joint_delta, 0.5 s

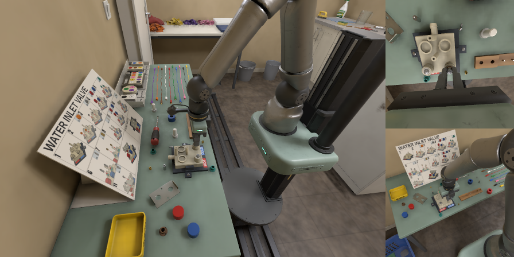R joints -10 18 4 126 -2 36 16, 427 91 891, 0 0 -100, -1 -100 0, 12. Torso joints 481. Base. Camera 515 555 1379, -11 -73 -67, -99 13 3

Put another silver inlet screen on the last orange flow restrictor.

R500506500502499492501496
